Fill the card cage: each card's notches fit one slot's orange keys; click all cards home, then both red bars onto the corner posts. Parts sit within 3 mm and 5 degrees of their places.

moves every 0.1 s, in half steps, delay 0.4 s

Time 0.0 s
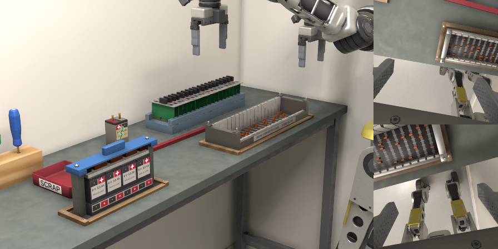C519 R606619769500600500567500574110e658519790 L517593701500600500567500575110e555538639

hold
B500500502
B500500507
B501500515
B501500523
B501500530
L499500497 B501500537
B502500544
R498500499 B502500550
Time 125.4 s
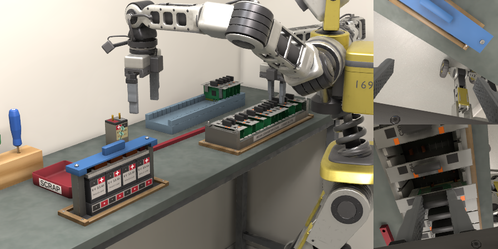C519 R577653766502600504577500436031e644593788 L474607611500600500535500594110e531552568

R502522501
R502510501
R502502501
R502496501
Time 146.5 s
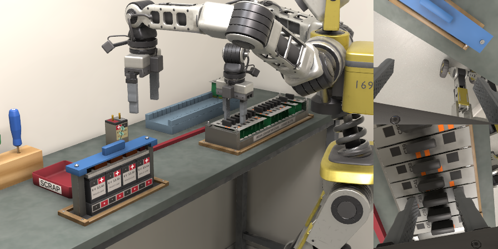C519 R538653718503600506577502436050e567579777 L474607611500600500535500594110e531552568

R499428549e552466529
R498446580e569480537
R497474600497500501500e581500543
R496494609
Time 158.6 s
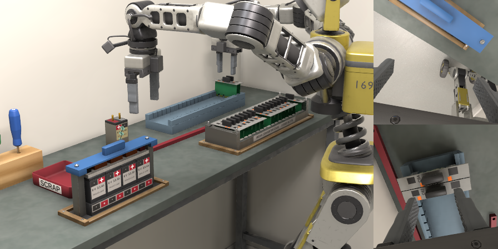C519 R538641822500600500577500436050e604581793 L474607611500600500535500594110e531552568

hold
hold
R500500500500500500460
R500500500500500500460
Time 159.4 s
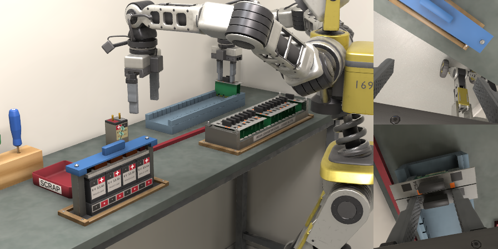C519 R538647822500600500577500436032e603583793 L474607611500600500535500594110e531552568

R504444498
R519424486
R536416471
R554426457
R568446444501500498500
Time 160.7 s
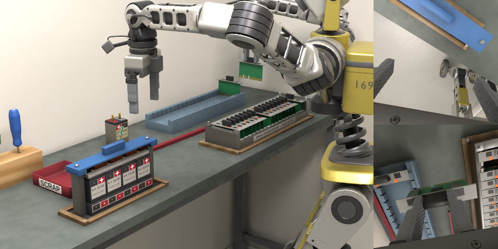C519 R561625802501600503577501437031e630586792 L474607611500600500535500594110e531552568

R557520449e548528469
R541528462499500497500e541512474
R524528478e526504481
R511524490e519500489
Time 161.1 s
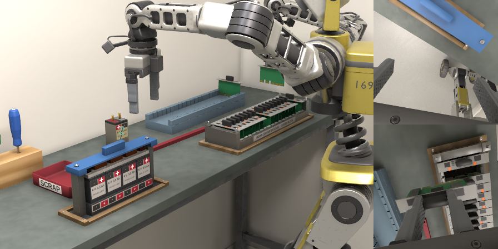C519 R579626788503600505577501437031e645595787 L474607611500600500535500594110e531552568

R504514498
hold
hold
hold
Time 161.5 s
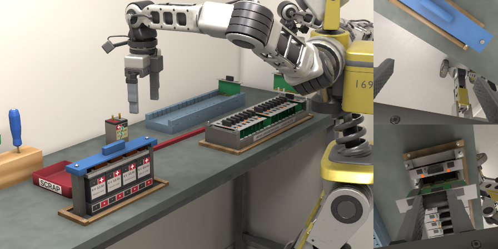C519 R588631779503600505577500436031e654599781 L474607611500600500535500594110e531552568

R500518500
R500536500e514490493
R500538500
R500530500
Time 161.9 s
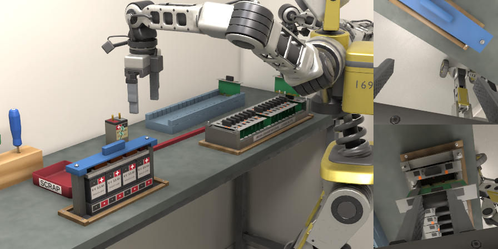C519 R588633779503600505577500437031e655599781 L474607611500600500535500594110e531552568

R497524501501500503500
R496520502
hold
R499504502
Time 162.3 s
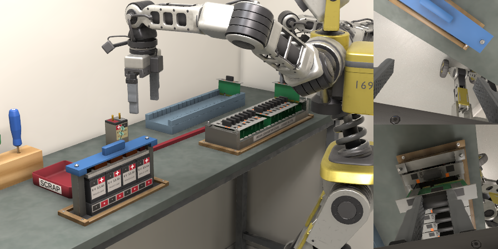C519 R588639779504600504577500436031e657597780 L474607611500600500535500594110e531552568

hold
hold
R499520502
R499540502
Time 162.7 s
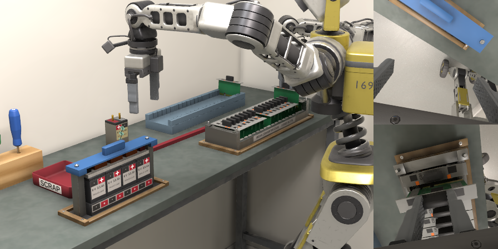C519 R588642779503600504577500436031e658597779 L474607611500600500535500594110e531552568

R499546502
R500538500500500500500
R498532499
R500528500
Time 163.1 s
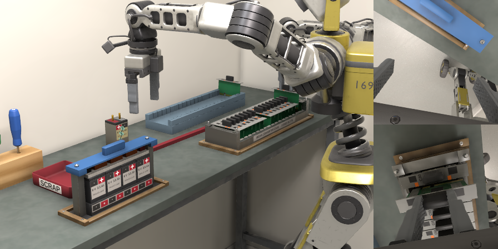C519 R588645779503600504577501436031e658597779 L474607611500600500535500594110e531552568

R500526500
R500532500e498506499
hold
hold
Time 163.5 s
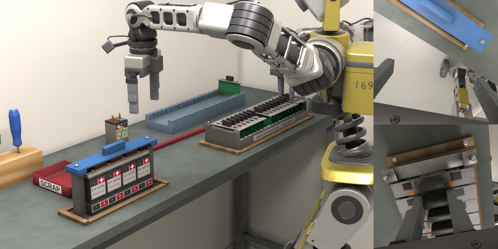C519 R588653779503600505577500436031e658596779 L474607611500600500535500594110e531552568

R500522500
R500512500
R500504500
R500498500
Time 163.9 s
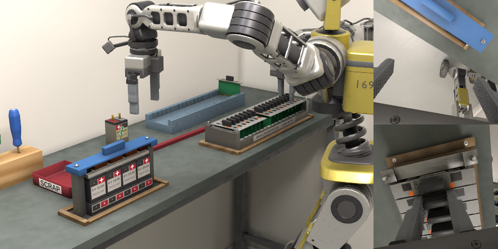C519 R588654779503600505577501436031e658596779 L474608611500600500535500594110e531552567

R500496500
hold
hold
R500496500497500501519
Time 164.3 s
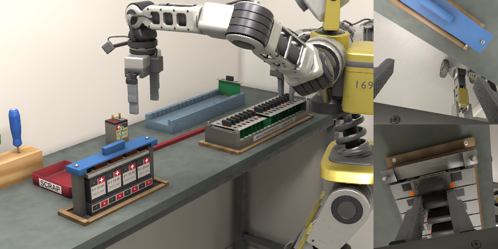C519 R588654779503600505577501436031e658597779 L474608611500600500535500594110e531552567

hold
hold
R500500500
R500494500
R499468502
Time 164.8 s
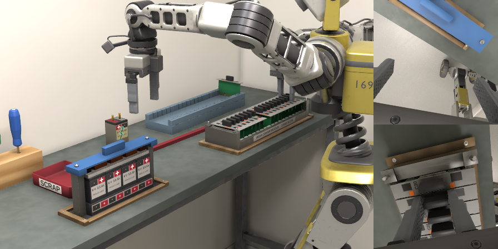C519 R588653779503600505577501436048e658596779 L474607611500600500535500594110e531552568

R494438506
R474428526
R452436548
R434460565497500501500
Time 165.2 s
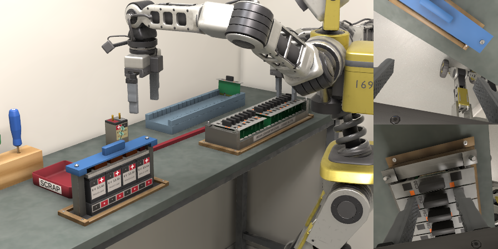C519 R588652779503600504577500436050e659596779 L474607611500600500535500594110e531552568

R425484575
R422496580498500503500
R421500582498500503500
R421500582
